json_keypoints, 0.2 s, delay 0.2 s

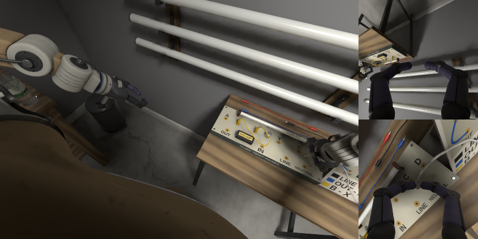R 532 -296 843, 42 -17 -89, -77 -59 -25, 6, tips 0 -12 129, 0 11 130. L 344 351 988, 58 -27 -77, 42 91 0, 24, tips 0 21 130, 0 -20 131. Base. Head 31 56. Camera 79 37 1421, 48 28 -83, 51 -86 0
{"right": {"points": [481.0, -275.9, 949.7, 541.9, -288.6, 846.3, 521.9, -303.9, 839.7], "thumb": [0.0, -11.6, 129.4], "index": [0.0, 11.0, 130.3]}, "left": {"points": [274.0, 383.6, 1080.2, 353.1, 371.6, 988.1, 334.5, 331.2, 988.0], "thumb": [0.0, 20.7, 130.0], "index": [0.0, -20.4, 130.7]}, "base": [0.0, 0.0, 0.000], "head": [0.534, 0.978]}

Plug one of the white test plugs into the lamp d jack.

{"right": {"points": [488.1, -267.3, 914.9, 565.5, -320.9, 839.8, 551.9, -335.5, 838.9], "thumb": [0.0, 4.3, 119.4], "index": [0.0, -13.0, 113.3]}, "left": {"points": [274.1, 383.9, 1080.1, 353.4, 372.1, 987.9, 334.4, 331.2, 987.9], "thumb": [0.0, 20.8, 129.9], "index": [0.0, -21.0, 130.6]}, "base": [0.0, 0.2, 0.000]}
